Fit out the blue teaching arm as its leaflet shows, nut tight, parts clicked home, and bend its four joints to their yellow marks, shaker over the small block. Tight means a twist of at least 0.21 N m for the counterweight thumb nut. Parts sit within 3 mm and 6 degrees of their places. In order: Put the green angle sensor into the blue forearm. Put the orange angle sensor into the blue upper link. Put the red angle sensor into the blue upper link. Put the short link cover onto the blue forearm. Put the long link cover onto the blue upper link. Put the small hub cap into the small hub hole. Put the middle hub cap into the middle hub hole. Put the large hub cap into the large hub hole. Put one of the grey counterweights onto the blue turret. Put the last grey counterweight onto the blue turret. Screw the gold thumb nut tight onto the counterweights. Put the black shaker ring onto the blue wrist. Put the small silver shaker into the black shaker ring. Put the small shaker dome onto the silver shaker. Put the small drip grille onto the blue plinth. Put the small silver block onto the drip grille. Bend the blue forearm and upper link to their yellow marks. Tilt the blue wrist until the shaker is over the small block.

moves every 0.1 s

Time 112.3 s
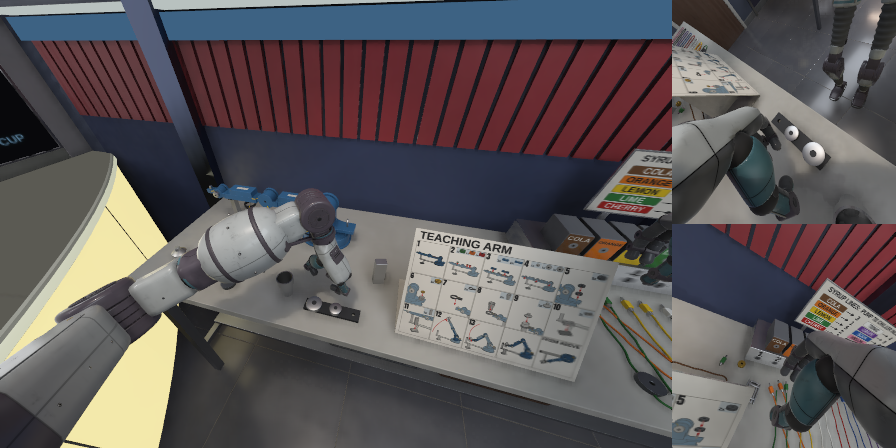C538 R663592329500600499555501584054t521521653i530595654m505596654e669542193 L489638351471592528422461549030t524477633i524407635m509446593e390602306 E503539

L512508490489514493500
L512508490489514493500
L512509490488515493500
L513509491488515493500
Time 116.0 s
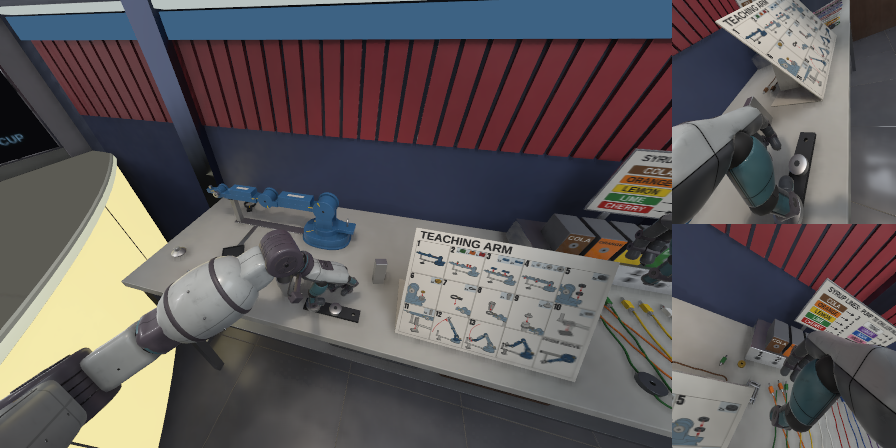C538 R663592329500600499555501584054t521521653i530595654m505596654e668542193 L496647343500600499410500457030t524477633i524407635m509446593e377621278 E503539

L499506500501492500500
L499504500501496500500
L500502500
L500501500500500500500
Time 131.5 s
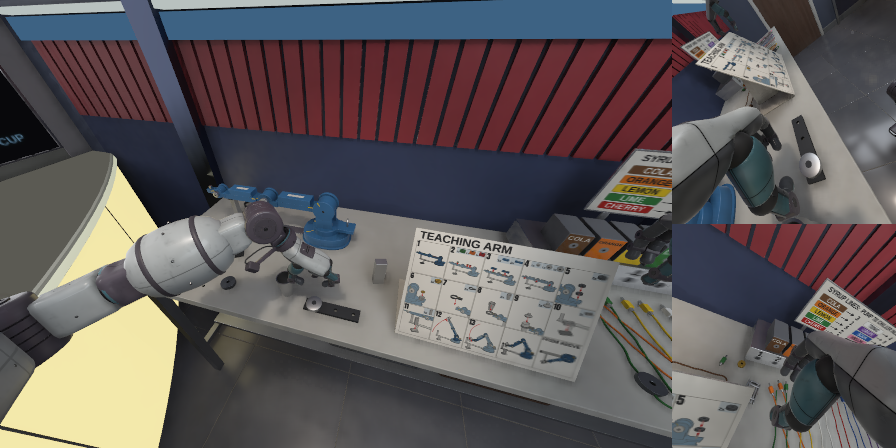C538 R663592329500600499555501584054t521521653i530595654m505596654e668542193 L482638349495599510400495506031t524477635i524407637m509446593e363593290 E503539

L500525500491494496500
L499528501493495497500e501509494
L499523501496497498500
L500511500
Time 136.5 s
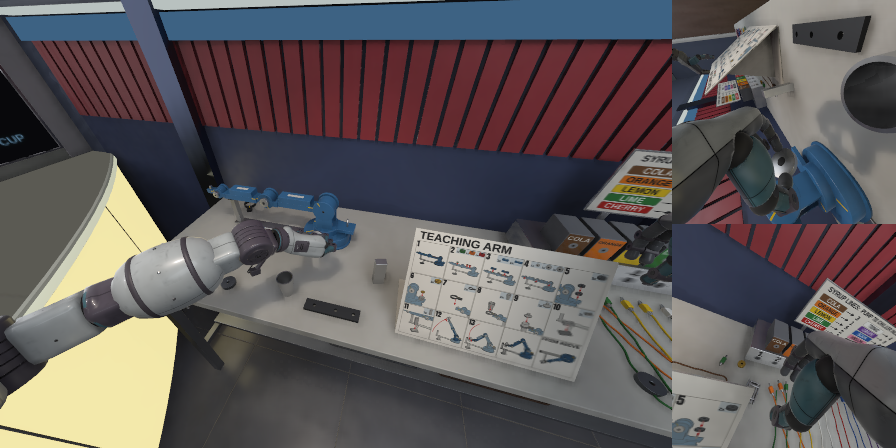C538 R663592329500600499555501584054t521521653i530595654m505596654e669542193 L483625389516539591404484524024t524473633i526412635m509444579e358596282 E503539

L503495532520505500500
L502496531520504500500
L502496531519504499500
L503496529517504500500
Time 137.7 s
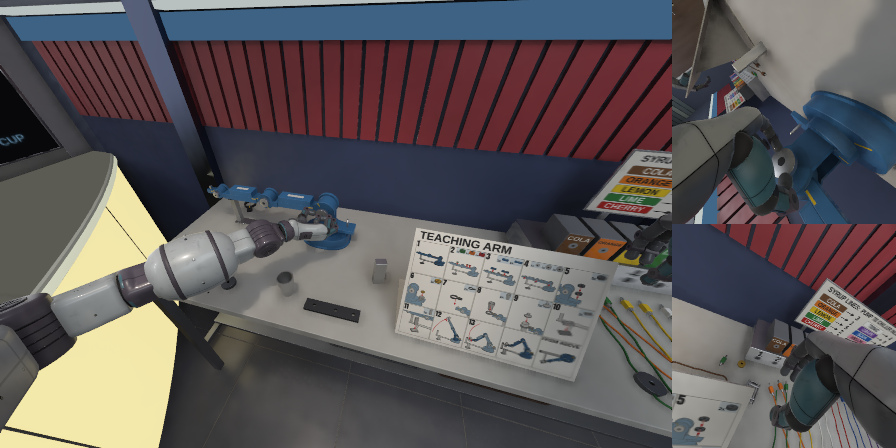C538 R663592329500600499555501584054t521521653i530595654m505596654e669542193 L486620412525501597406474524024t524473633i526412635m509444579e365594291 E503539

L501500502500501500500
L502500504500502500500
L501499505
L501500504
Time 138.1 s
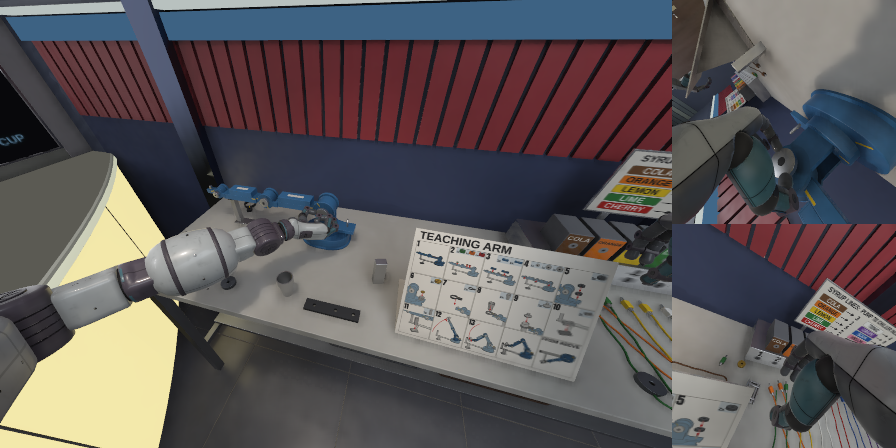C538 R663592329500600499555501584054t521521653i530595654m505596654e669542193 L486620413527501596407474526024t524473633i526412635m509444579e364590294 E503539

L501500503
L501499503
L501500503
L502500503
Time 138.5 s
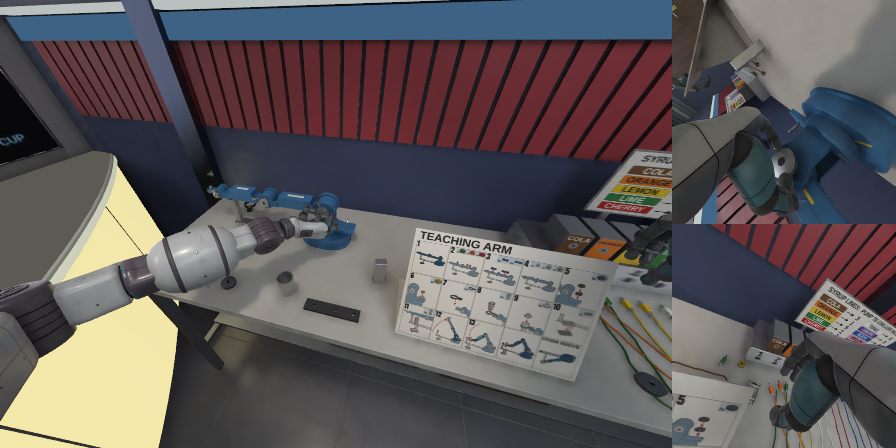C538 R663592329500600499555501584054t521521653i530595654m505596654e669542193 L487620414527501596407474526024t524473633i526412635m509444579e365589295 E503539

L501500502
L500500500
hold
L501500500
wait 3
Lt501488496
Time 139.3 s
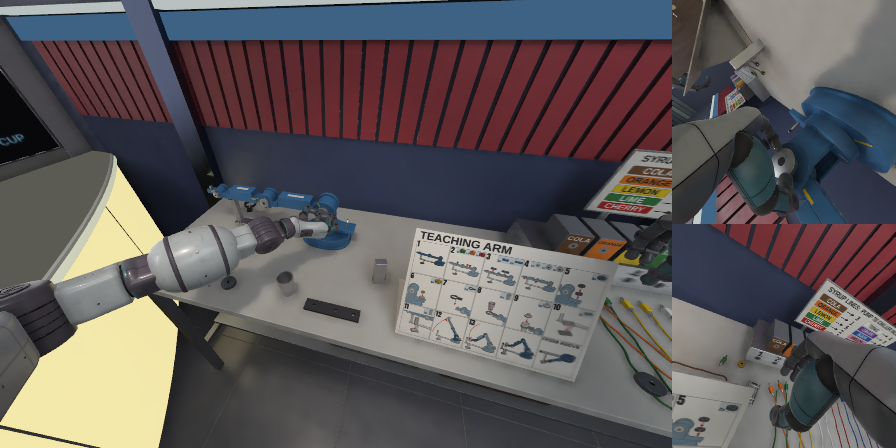C538 R663592329500600499555501584054t521521653i530595654m505596654e669542193 L487620414527501596407474526024t525473633i526412635m509444579e365589295 E503539

L501500501t502483494i502517494
L502500503t502482494
L502500504t502481493i503518494
L502500505i503518494
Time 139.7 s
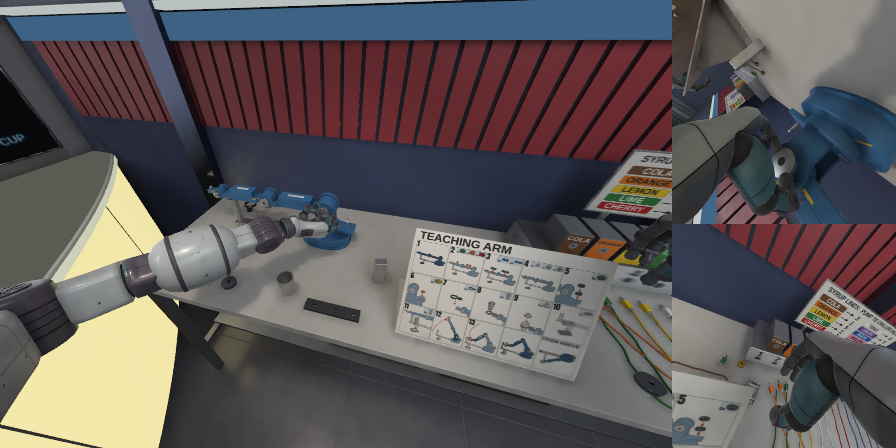C538 R663592329500600499555501584054t521521653i530595654m505596654e669542194 L487620415527501596407474526024t525473633i525412635m509444579e366589296 E503539

L503500506
L503500507t501481494
L503500508
L503500509
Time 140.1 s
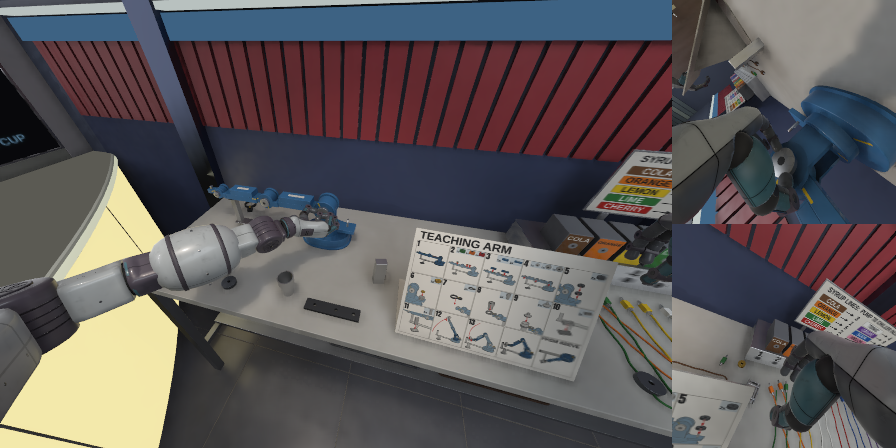C538 R663592329500600499555501584054t521521653i530595654m505596654e669542194 L487620416527501596407474526024t525473633i525412635m509444579e366589296 E503539

L504500510
L504500511
L505500512
L501501502
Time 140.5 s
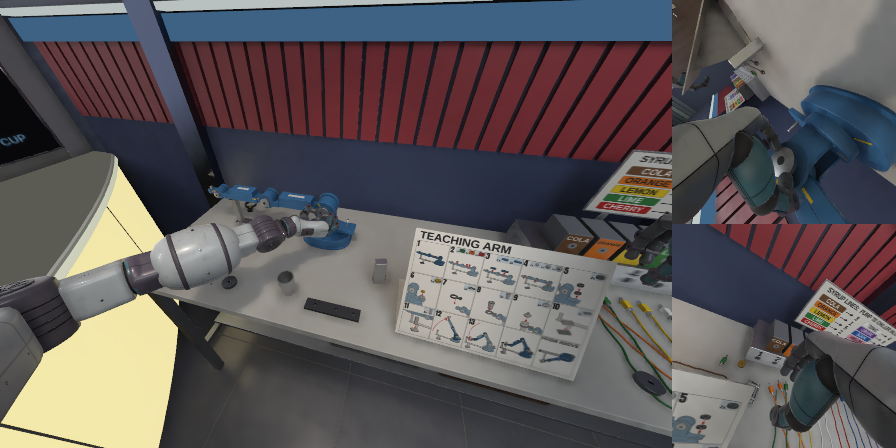C538 R663592330500600499555501584054t521521653i530595654m505596654e669542194 L487620416526501596407474526024t525473633i525412635m509444579e367588297 E503539

hold
hold
hold
hold
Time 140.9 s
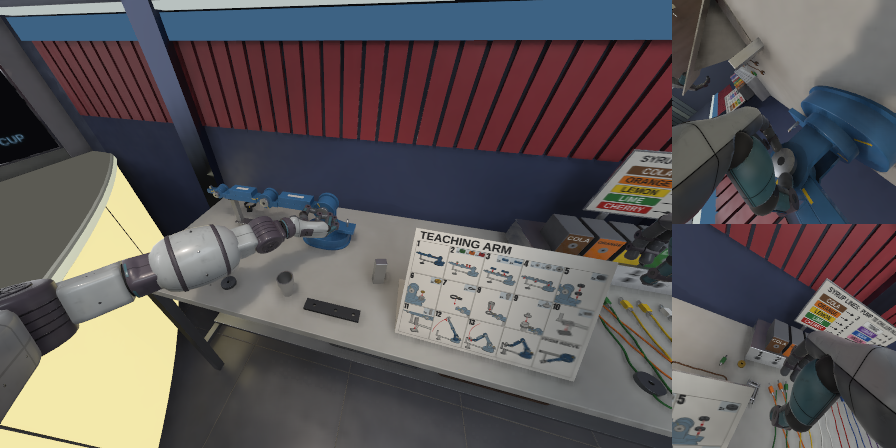C538 R663592329500600499555501584054t521521653i530595654m505596654e669542194 L487620415526501596407474526024t525473633i525412635m509444579e366589296 E503539

hold
L501501501
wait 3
L500500500
hold
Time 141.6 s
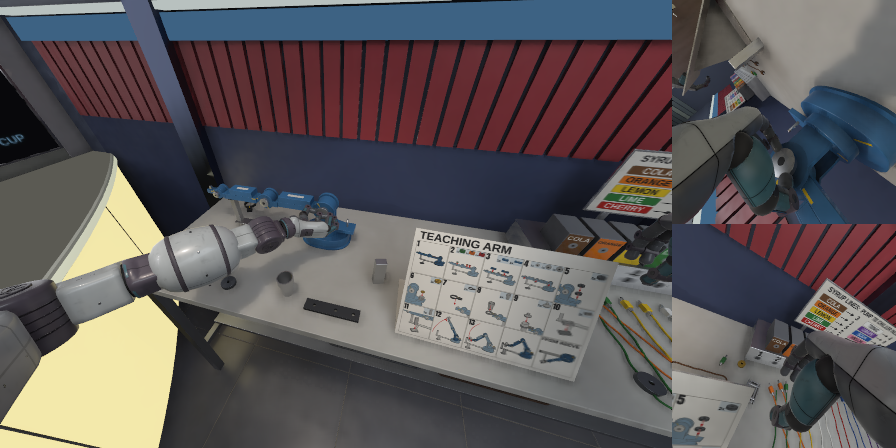C538 R663592329500600499555501584054t521521653i530595654m505596654e669542193 L487620415526501596407474526024t525473633i525412635m509444579e366589295 E503539

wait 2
Lt501486496i503514495
L501500502t500495499i501505499
L502500503t500501500i499500500
Li499500500
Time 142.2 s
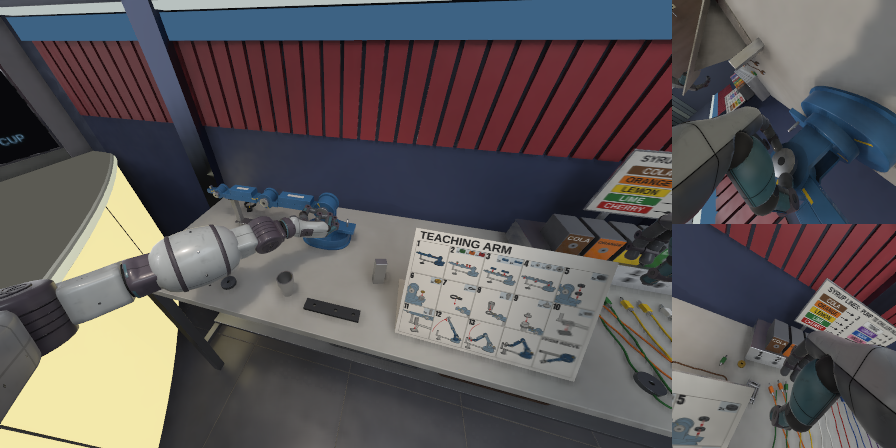C538 R663592329500600499555501584054t521521653i530595654m505596654e669542194 L487620415526501596407474526025t525473633i525411636m509444579e366589296 E503539

Lt500501500i500499500
Lt500501500
Lt500504501i500497500
Lt499505503i499496500
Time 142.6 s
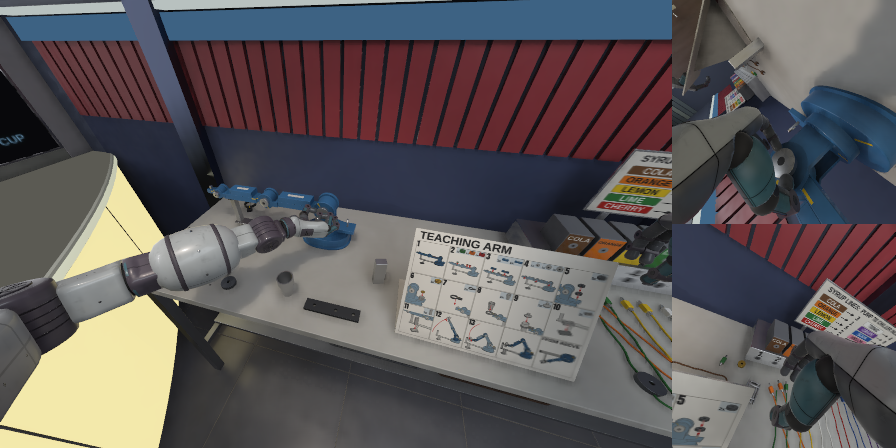C538 R663592329500600499555501584054t521521653i530595654m505596654e669542193 L487620415527501596407474526028t525476634i525410635m509444579e366589296 E503539

Li499496500
Lt499503503i499496501
Li500499500
Lt499504502i500501500
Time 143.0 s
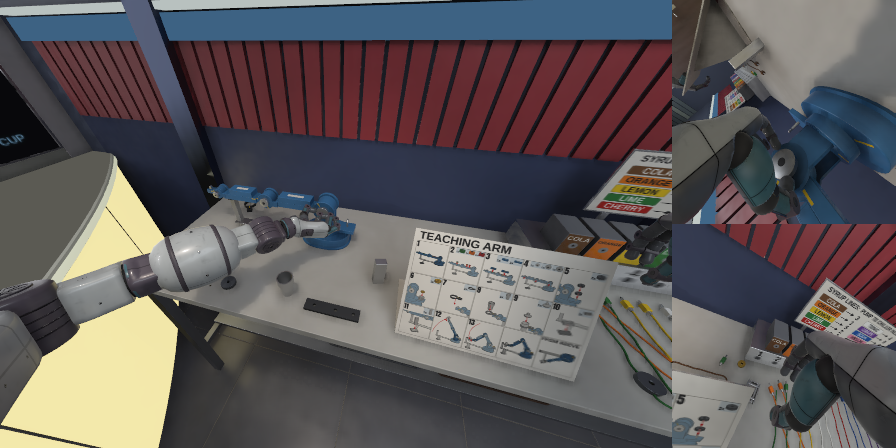C538 R663592329500600499555501584054t521521653i530595654m505596654e669542194 L487620415526501596407474526031t525477635i524406635m509444579e366589296 E503539

hold
Lt499504502
L500500501
L498500495
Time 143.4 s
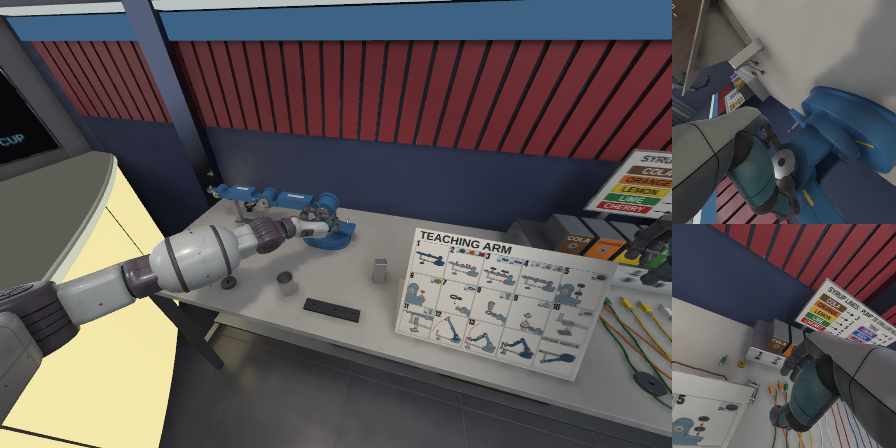C538 R663592329500600499555501584054t521521653i530595654m505596654e669542193 L487620415526501596407474526031t524478636i524407635m509444579e366590295 E503539

L496500488t500504502
L495501481t500500499i500500501m500501503
L495500478t501497498m500501507
L496500485t500496497m500500507
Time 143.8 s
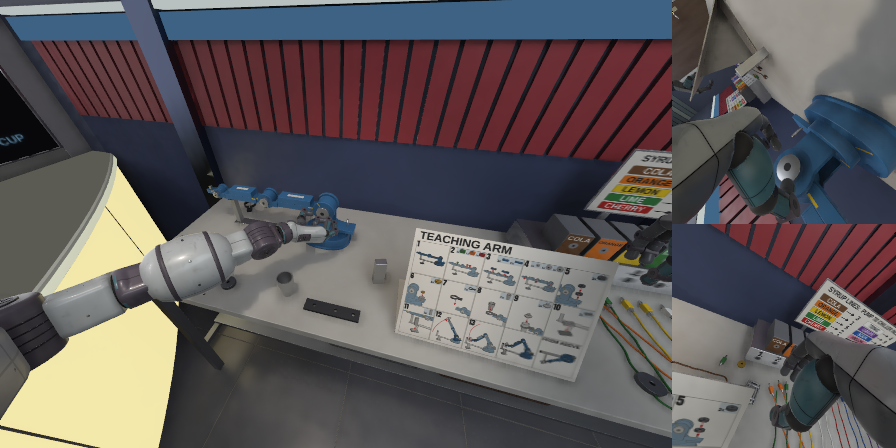C538 R663592329500600499555501584054t521521653i530595654m505596654e669542193 L485620408527501596407474526032t524479636i524407636m509445582e362593290 E503539

Lm500500508
L500500500m500500507
hold
Lm500500503
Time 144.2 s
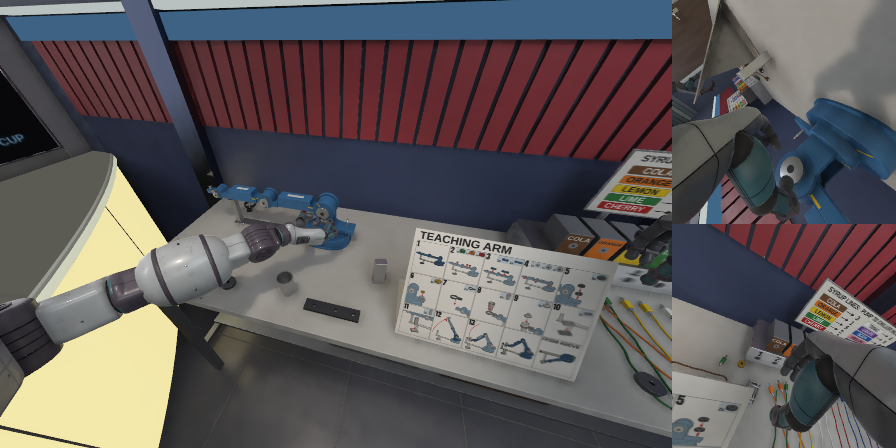C538 R663592329500600499555501584054t521521653i530595654m505596654e668542193 L485620406527501596407474526030t524476634i524407636m509445591e361593288 E503539

Lt500503504i500496506m499500506
Lt501512514i500484515m499497525
Lt502525518i502472516m497471550
Lt499529513i504474510m497434553
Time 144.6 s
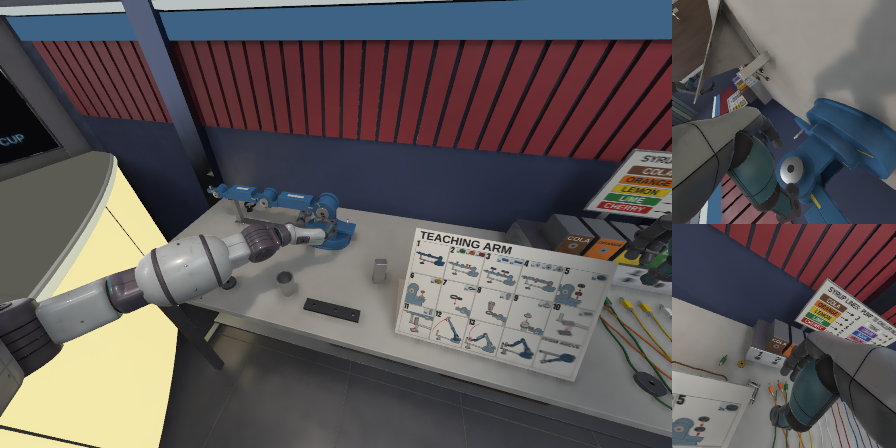C538 R663592329500600499555501584054t521521653i530595654m505596654e669542193 L485620406527501596407474526055t525490649i524388652m507440622e362593288 E503539

Lt499524504i506482502m499438533
Lt497512499m501456509
Lm501481500
Lm500491499
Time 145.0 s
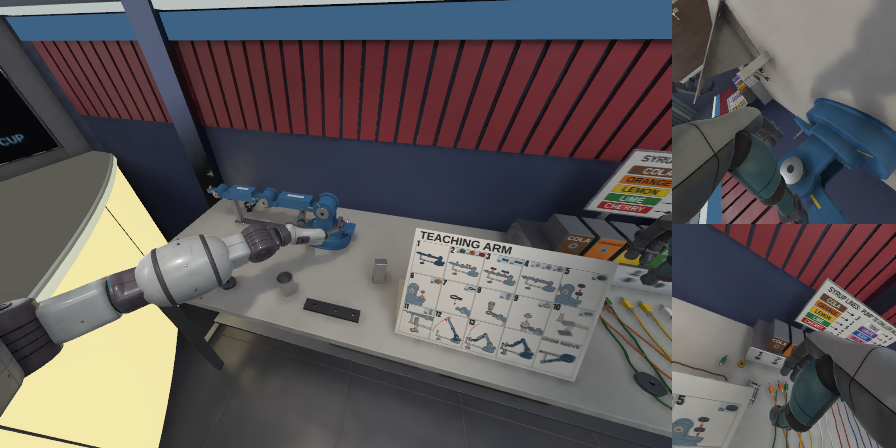C538 R663592329500600499555501584054t521521653i530595654m505596654e668542193 L485620406527501596407474526119t523513652i530371654m506373655e362593288 E503539

L499500500499499500500t499498500i500502500m500502499
L493502496495497499500t499495501i500505501m500508500
L485503492491495498500t499492501i500507500m500510500
L478504488487494497500t500491501i500506499m500510500
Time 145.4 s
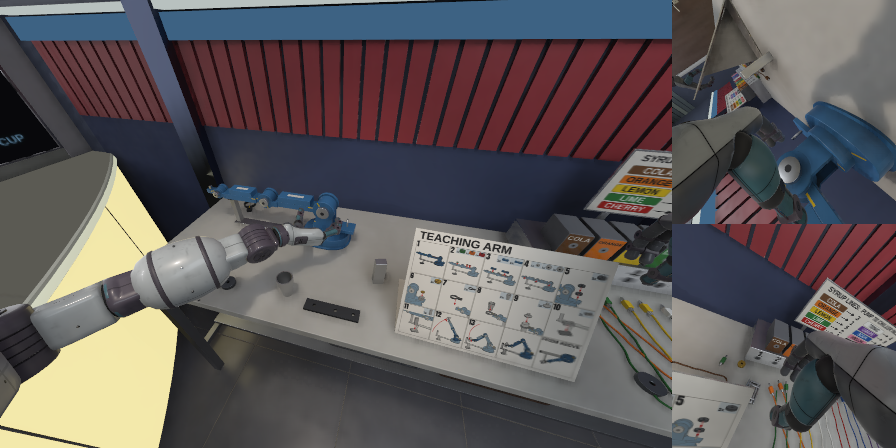C538 R663592329500600499555501584054t521521653i530595654m505596654e668542193 L482621405523507597406477524109t521508653i530378656m506378654e360595285 E503539

L474504486485492496500t500490500i500506499m500510500
L472506485483491495500t500490500i500507499m500511500
L472507485483491495500t500489500i500508500m500511500
L471505486483491495500t500489500i500510500m500511500e487498482
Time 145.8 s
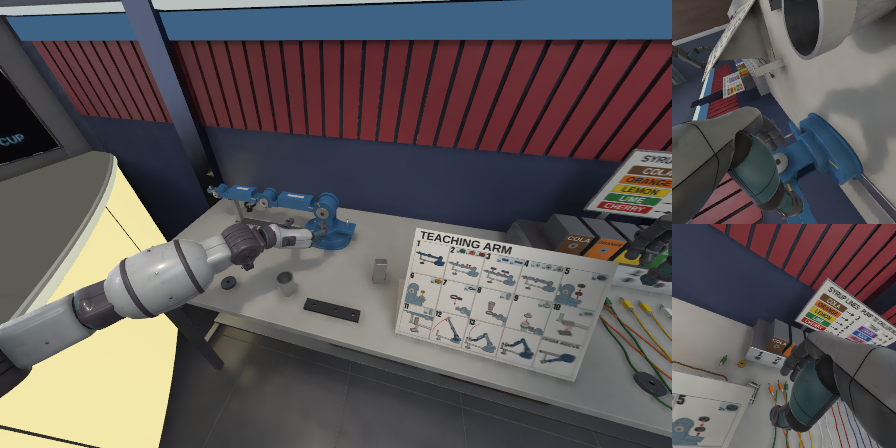C538 R663592329500600499555501584054t521521653i530595654m505596654e669542193 L470624399513528595402488517084t522495653i530388655m506392654e355595278 E503539

L471506486483491495500t500489500i500510500m500505500
L471507486482491495500t500491500i500510500m500505500
L472506487482491496500t500499500i500501500m500502500
L471507487482491496500t500490499i500506499m500507499
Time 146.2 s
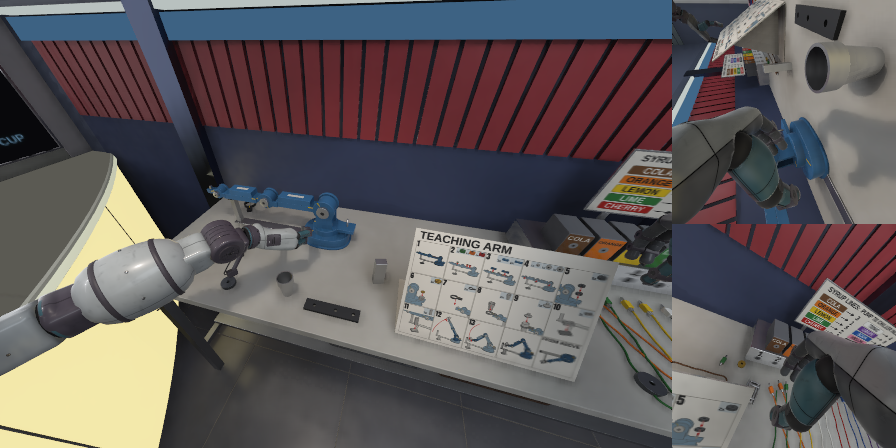C538 R663592329500600499555501584054t521521653i530595654m505596654e669542193 L458627393504550586400497506064t522484653i530399655m506399654e349591271 E503539

L471507487483491495500t500500499i500503500m500502500
L471506487483490495500t500498500m500501500
L471506487482491496500t500503500
L471506487482491496500
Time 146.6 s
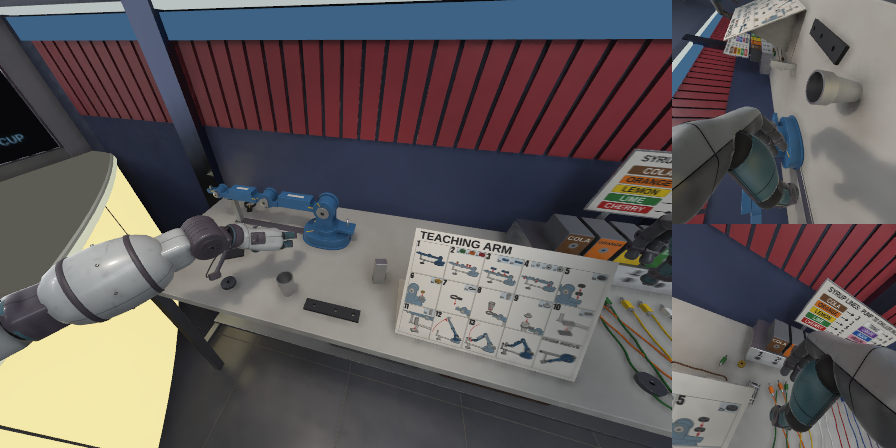C538 R663592329500600499555501584054t521521653i530595654m505596654e669542193 L446631386497570571400504492059t521482653i530402655m506402654e344585266 E503539

L470506488482491496500
L470508487482491495500
L469507488482491495500
L469508488482491496500
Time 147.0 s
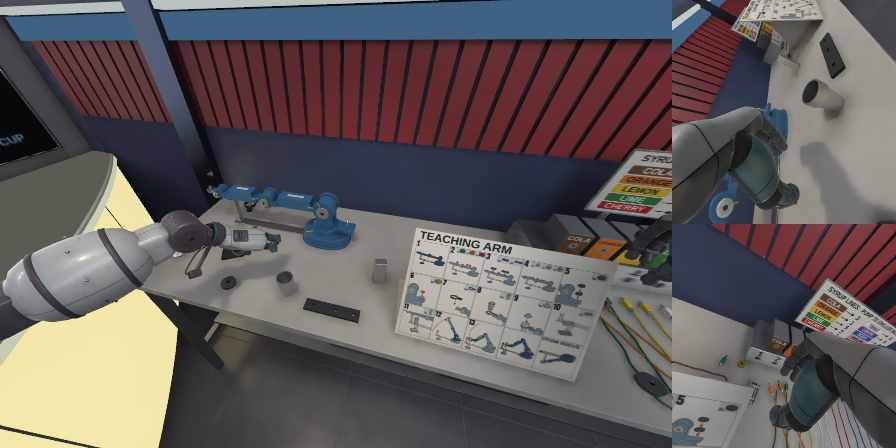C538 R663592329500600499555501584054t521521653i530595654m505596654e668542193 L433635380494586551403507478060t521482653i530402655m506402654e339579262 E503539

L470507488483491496500
L470508488483491495500
L470508488482491495500
L470509489482491496500
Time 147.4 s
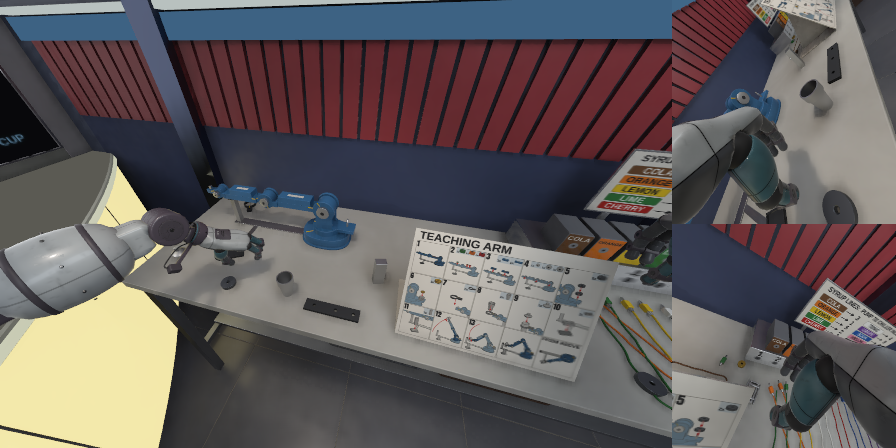C538 R663592329500600499555501584054t521521653i530595654m505596654e668542193 L421638374495596528407506464060t521482653i530402655m506402654e337575259 E503539

L471508489483491496500
L475507490486492496500
L479506492488494497500
L484506494491496498500
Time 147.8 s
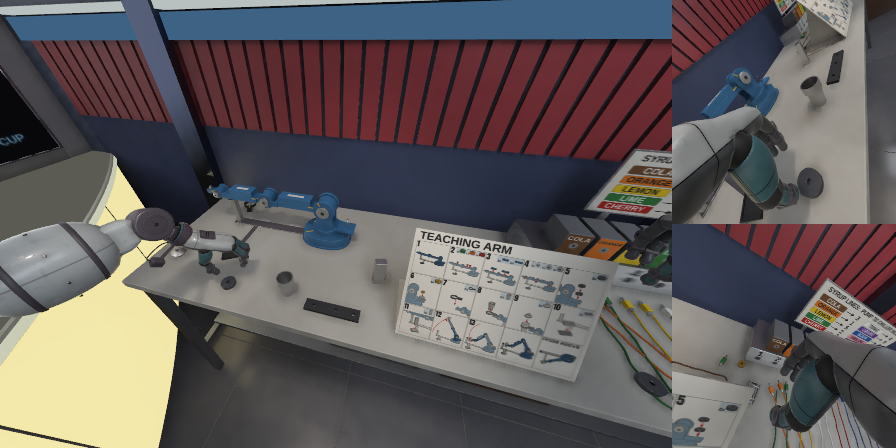C538 R663592329500600499555501584054t521521653i530595654m505596654e669542193 L410642369499600507412502453060t521483653i530402655m506402654e335573257 E503539

L489507496493497499500
L493511498495497500500
L496512499497498500500
L498508499
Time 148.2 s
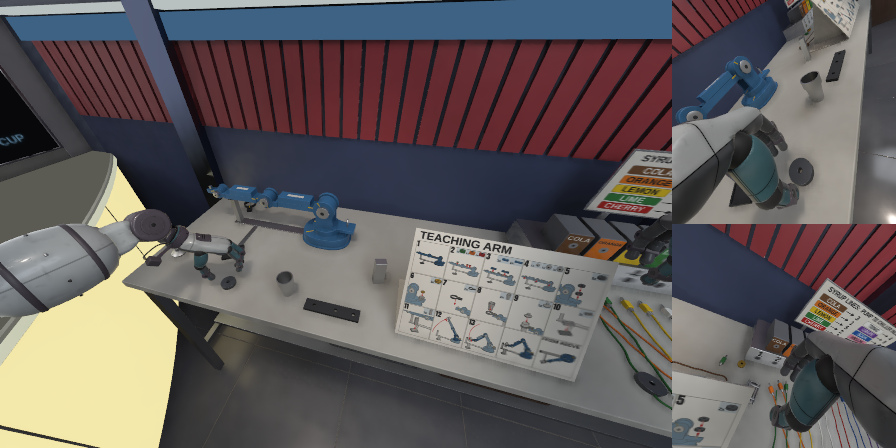C538 R663592329500600499555501584054t521521653i530595654m505596654e669542193 L407645367500600499414500450060t521483653i530402655m506402654e336574257 E503539

L499503499
hold
hold
L502505496
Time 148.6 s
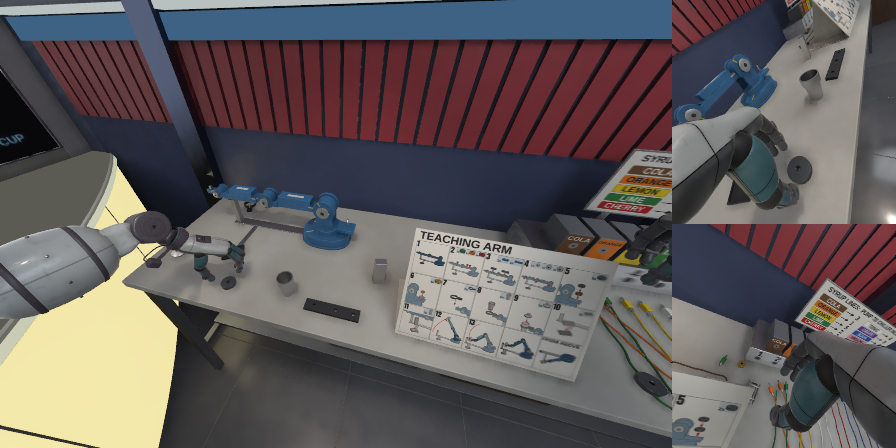C538 R663592329500600499555501584054t521521653i530595654m505596654e668542193 L406646367500600499414500449060t521483653i530402655m506402654e336574257 E503539

L504510493
L505512492
L504511494
L502511495
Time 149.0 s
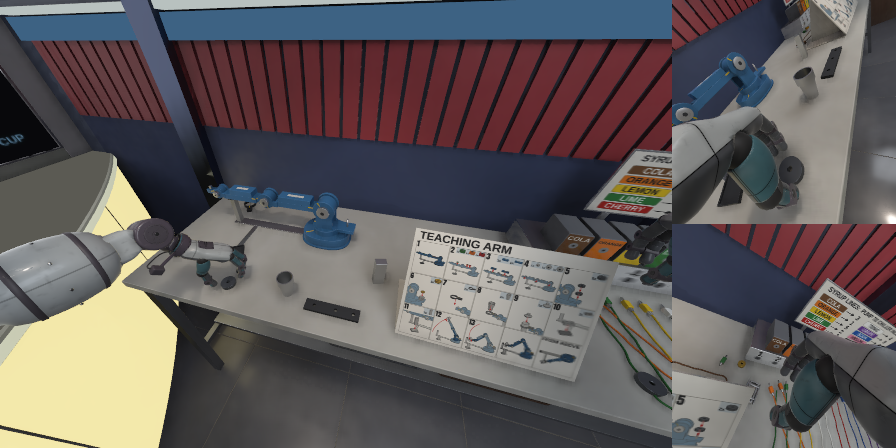C538 R663592329500600499555501584054t521521653i530595654m505596654e669542193 L408650364500600499414500449060t521483653i530402655m506402654e335575256 E503539

L501511497
Le500499501
hold
L500501500
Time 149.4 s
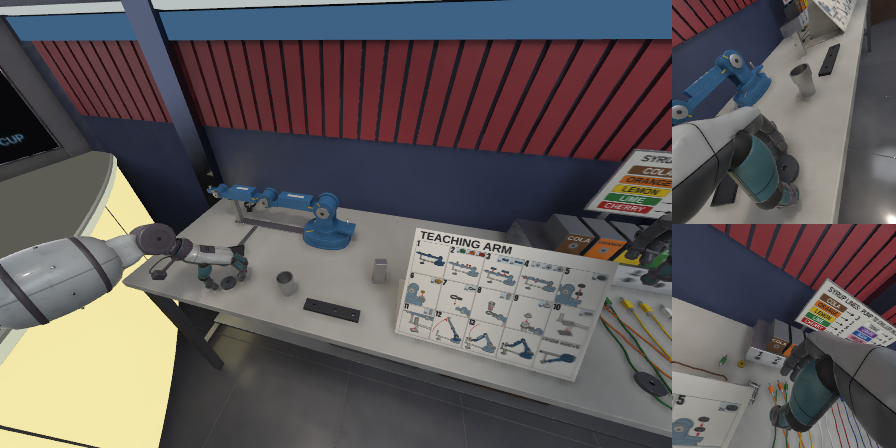C538 R663592329500600499555501584054t521521653i530595654m505596654e669542193 L408653363500600499414500449060t521483653i530402655m506402654e335575256 E503539

Lt500498500i500502500m500501500
Lt500495500i500505500m500505500
hold
Lt500496500i500505500m500505500
Lt500496500i500505500m499505500
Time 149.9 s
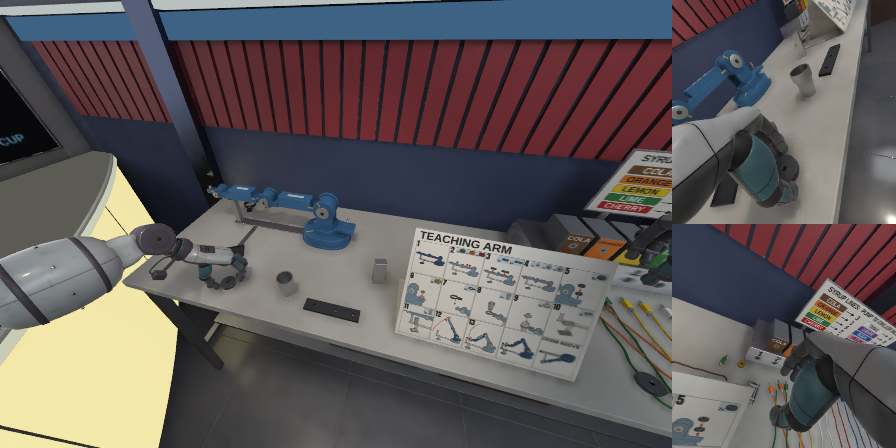C538 R663592329500600499555501584054t521521653i530595654m505596654e668542193 L408653364500600499414500449051t522478653i530406655m506407654e335575256 E503539

Li500505500
Lt500501500i500506500m500504500
Li500506500m500505500
Li500506500
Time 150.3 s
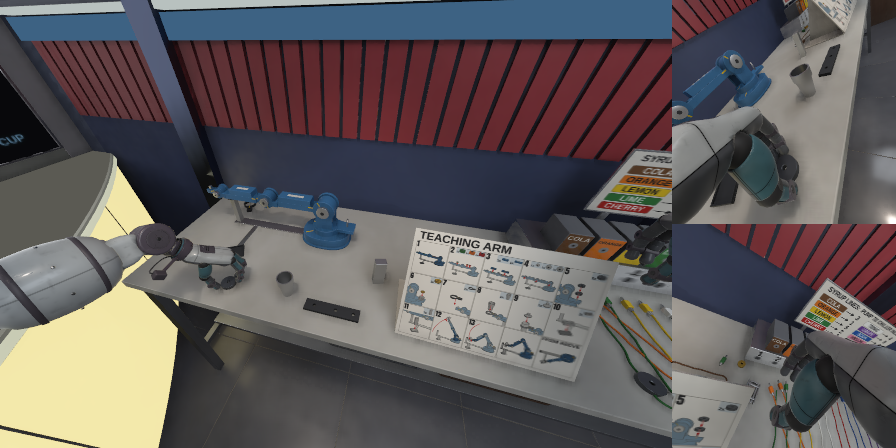C538 R663592329500600499555501584054t521521653i530595654m505596654e668542193 L408653364500600499414500449045t522477653i530412655m506413654e335575256 E503539

Li500501499m500505500
Lm500505500
Lt500499500i500501500m500499500
Lt500494500i500505500m500500499
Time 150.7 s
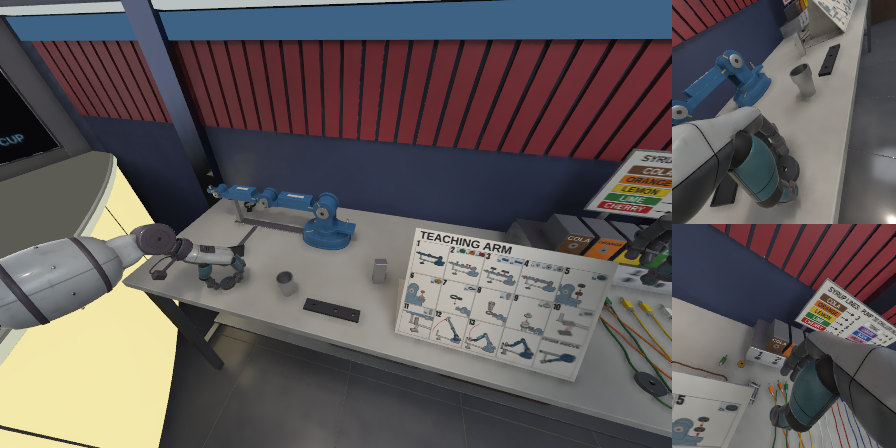C538 R663592329500600499555501584054t521521653i530595654m505596654e668542193 L408653364500600499414500449043t522478653i530413654m506416654e335575256 E503539

Lt500488499i500508499m500502499
Lt501485498i500510498m500504499
Lm500504499
Lt501486498i500511498m501506499
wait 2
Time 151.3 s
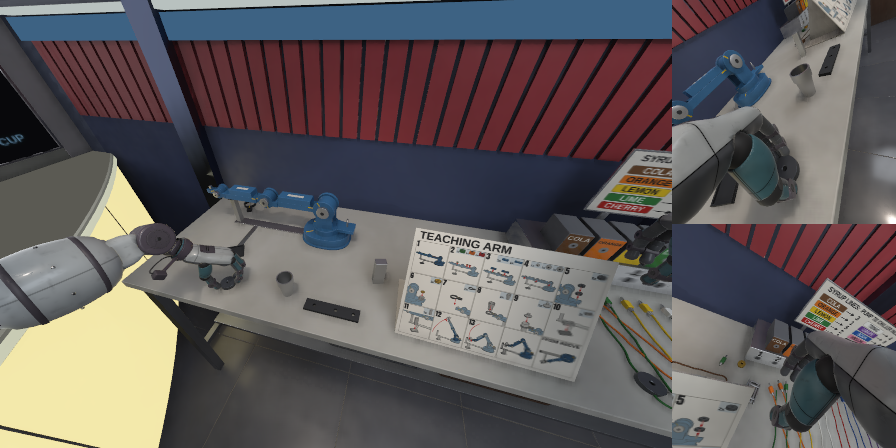C538 R663592329500600499555501584054t521521653i530595654m505596654e668542193 L408653364500600499414500449039t522476653i530415655m506417654e335575256 E503539

L502494500
L504487501
L508483503500499500500
L513484503500497500500t501487498i499508498m500504499
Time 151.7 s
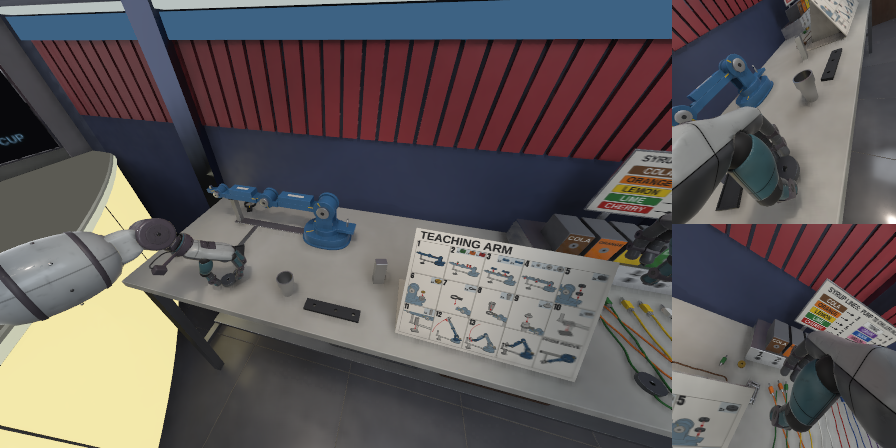C538 R663592329500600499555501584054t521521653i530595654m505596654e669542193 L411648364500600499414500449039t522476653i530416655m506417655e335574256 E503539

L521487504500496500500t501485498i499509498
L528488506500495500500t501485497m500505498
L537487509500494500500
L545484511500492500500i500510497
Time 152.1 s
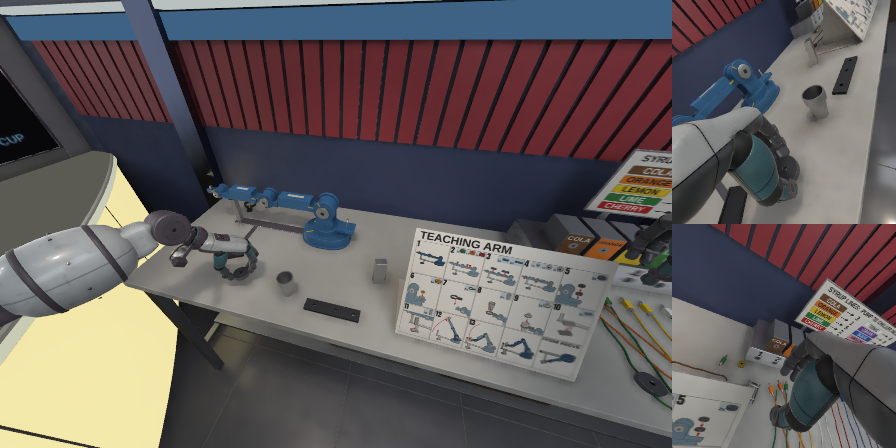C538 R663592329500600499555501584054t521521653i530595654m505596654e669542193 L423643367500600499419499442039t522476653i530415655m506417654e338576261 E503539

L550482512500491500500e516512526
L553481512501491500500e518512529
L553481512501491500500
L553482512500491500500
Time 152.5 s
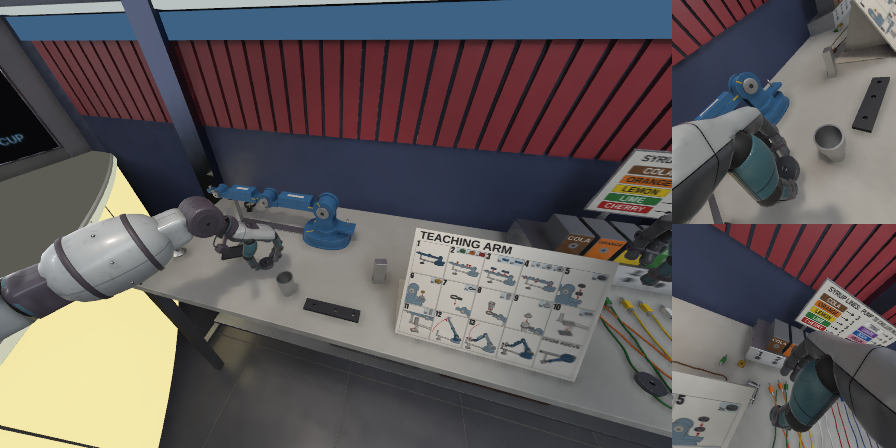C538 R663592329500600499555501584054t521521653i530595654m505596654e668542193 L445636372500600499427499432039t522476653i530416654m506417654e345582272 E503539

L552480512500490500500
L552481512501490500500
L552482512501491500500
L553482511501491500500
